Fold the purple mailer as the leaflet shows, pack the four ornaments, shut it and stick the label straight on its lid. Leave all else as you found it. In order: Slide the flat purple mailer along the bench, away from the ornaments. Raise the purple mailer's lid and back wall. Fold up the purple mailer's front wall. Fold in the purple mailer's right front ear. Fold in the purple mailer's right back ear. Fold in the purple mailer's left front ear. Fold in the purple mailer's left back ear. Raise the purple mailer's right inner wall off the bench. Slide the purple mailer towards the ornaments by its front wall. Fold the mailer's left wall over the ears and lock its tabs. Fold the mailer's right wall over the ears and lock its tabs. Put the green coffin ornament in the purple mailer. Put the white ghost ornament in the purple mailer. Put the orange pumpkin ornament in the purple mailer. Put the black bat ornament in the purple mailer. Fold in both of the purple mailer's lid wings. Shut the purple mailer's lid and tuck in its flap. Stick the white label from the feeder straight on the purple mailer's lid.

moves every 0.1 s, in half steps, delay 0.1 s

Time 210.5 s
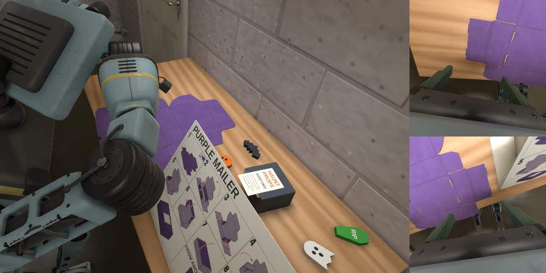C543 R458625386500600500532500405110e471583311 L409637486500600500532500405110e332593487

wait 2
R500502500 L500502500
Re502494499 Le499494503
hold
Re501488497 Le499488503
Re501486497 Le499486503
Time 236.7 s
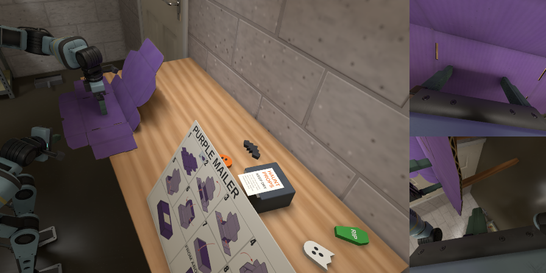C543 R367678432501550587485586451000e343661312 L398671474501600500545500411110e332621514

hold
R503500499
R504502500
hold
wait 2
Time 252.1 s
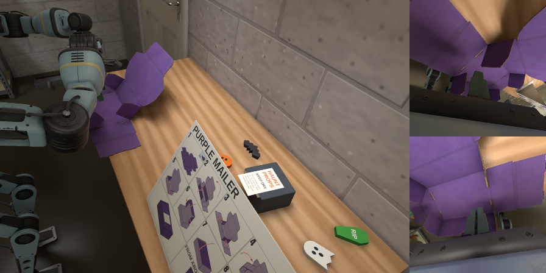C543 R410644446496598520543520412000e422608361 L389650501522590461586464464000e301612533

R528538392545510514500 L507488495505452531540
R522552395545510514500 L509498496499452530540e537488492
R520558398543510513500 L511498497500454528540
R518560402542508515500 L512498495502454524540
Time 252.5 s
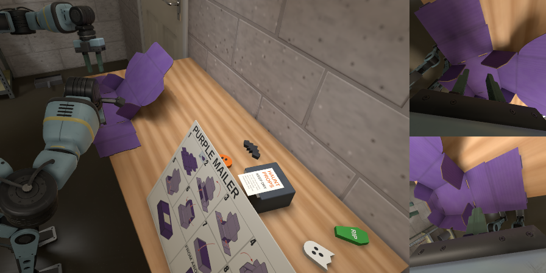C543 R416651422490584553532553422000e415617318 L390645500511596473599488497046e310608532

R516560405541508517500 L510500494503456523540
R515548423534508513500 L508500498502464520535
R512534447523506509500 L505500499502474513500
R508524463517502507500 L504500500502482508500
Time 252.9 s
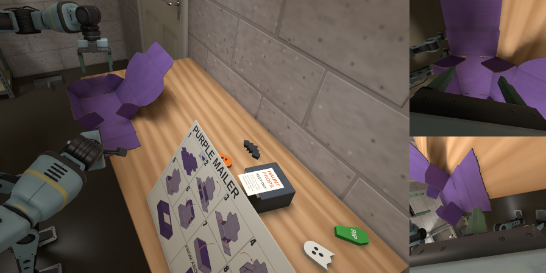C543 R419663402486564575521576439000e399614291 L392645499502597477596505528104e317607529

R506522466515502506500 L503500499502484508500
R506522466516502505500 L504500498502484508500
R505522468516502505500e470520485 L504500498502484508500
R503514479e475520490 L503500499501490505500
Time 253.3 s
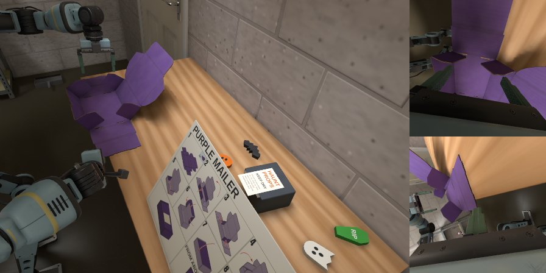C543 R421668394484554583516584448000e394613286 L393645499499598478590510541110e320607528

R501506491503500502500
hold
hold
hold
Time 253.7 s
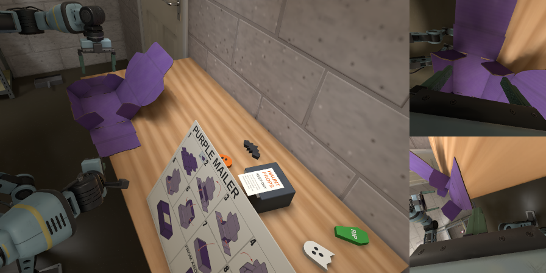C543 R422670392484550585514587452000e390616284 L393645499497598479588512545110e321606528

hold
R497500501 L498500499
hold
R497500501
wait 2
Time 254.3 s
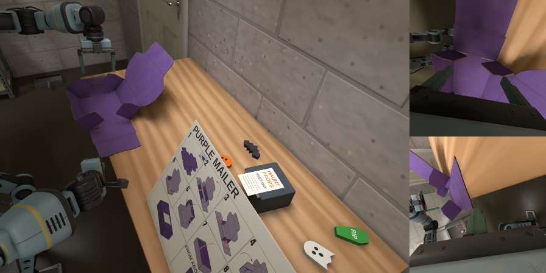C543 R421670392484550585514587452000e391616284 L393645499497598479588512545110e321606528

L501516503
L500532504
L486524496499502502500
L470508487498504503500
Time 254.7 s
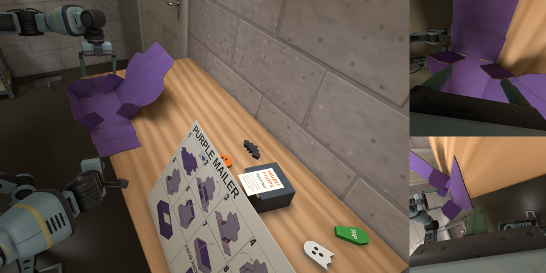C543 R421670392484550585514587452000e391616284 L393648499498598479588512545110e320608527

L461512480
L461518480502500501500
L471522486506500494500
R502504504 L486522492506500490500e473504510
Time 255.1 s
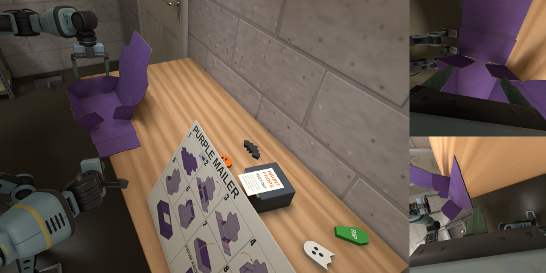C543 R421670392484550585514587452000e390616284 L386649495499598480589510544110e315610529

R504528521 L500522493503498495500
R504550541 L509522492499496502478
R491534564 L513526489
R479504571 L515530490500498504466
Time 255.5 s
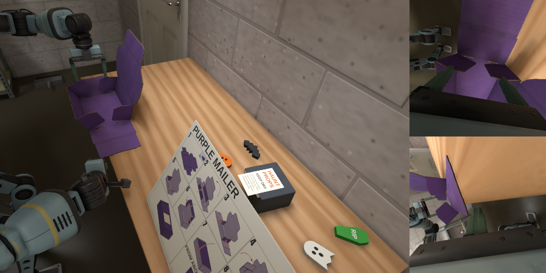C543 R421676398484550585514587452000e391622288 L386651494505598483589503546096e312610531

R487472546498502499500 L512534491502498501500
R498448515 L512532491501498498482
R500416512497498494500 L507530495
R494392527496496491500 L503522499502500501500
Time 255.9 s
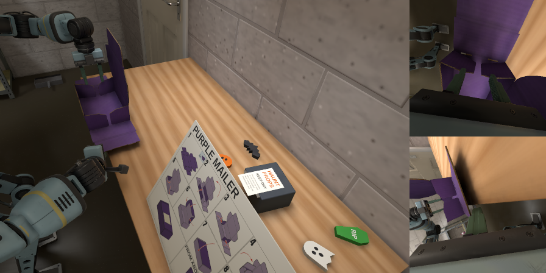C543 R418668406485550585514586451000e394623292 L389654492508598483588501547053e314612529

R480388546496496491500
R472402556496496491500
R481440540
hold
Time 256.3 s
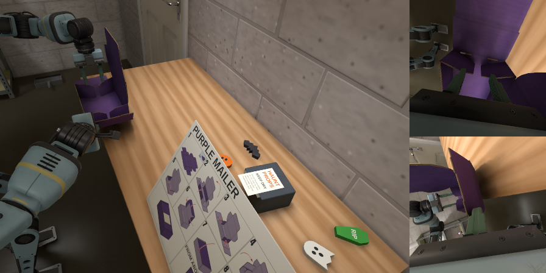C543 R414646415486554583523583450000e401616294 L389654492508598484589500546053e314612529

hold
hold
R501500503
hold
R512520491501502503500
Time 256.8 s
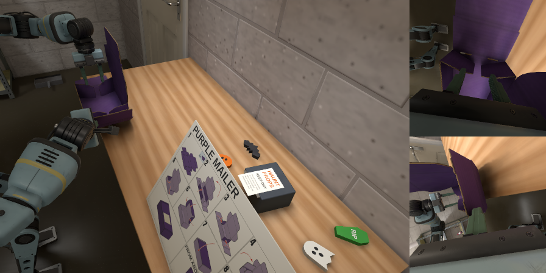C543 R414645415486554583522583450000e402617296 L389654491508598484589500546053e314612529

R533556471501502505500
R556582470502502508500
R577586494505502507500
R591566523503502506500e515550557
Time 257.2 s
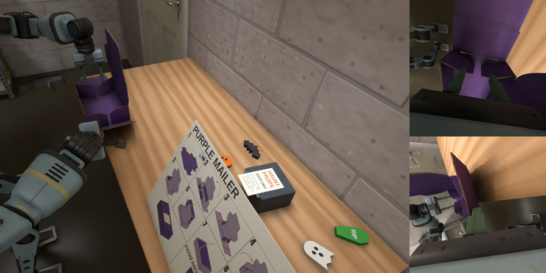C543 R420656411485553584519585450000e400619294 L389654491508598484589500546053e314612529

R598534545e535538580
R578490552498500499500
R534448545497498494500
R498426540496498491500
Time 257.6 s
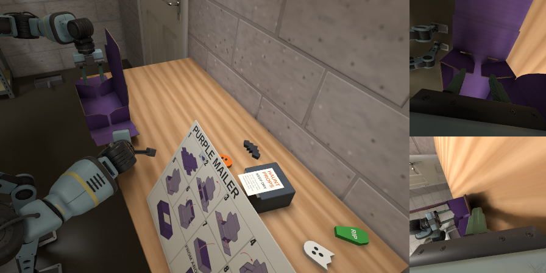C543 R439663418484551585516586452000e405627309 L389654491508598484589500546053e314612529

R481426545495498493500
R473438554497498494510
R469450561498498492509
R468466563497498494525
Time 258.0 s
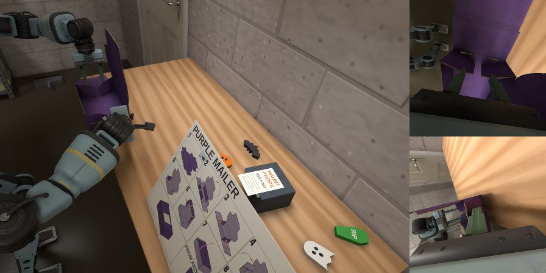C543 R436648428486554583522584450005e411622314 L389654491508598484589500546053e314612529

R469484561497496494500
R469500561497498494540
R463516569499500497500
R455530573499502497535
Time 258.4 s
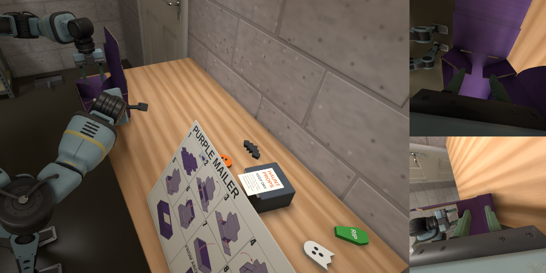C543 R431643440488557582527581448040e415622322 L389654493508599485588500547056e314612529

R469544558493506492500
R481538533485508482500 L501500498
R488530516472510472500
R495518509464512466500
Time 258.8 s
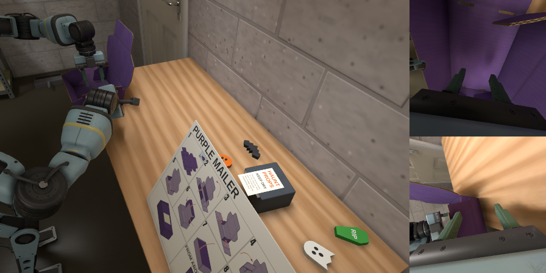C543 R423650452495561579531576443075e415626333 L389656492507599484588501547054e314613529

R499514506460512461500
R500518504460510461494
R499522502463508465500
R500528500464506470500
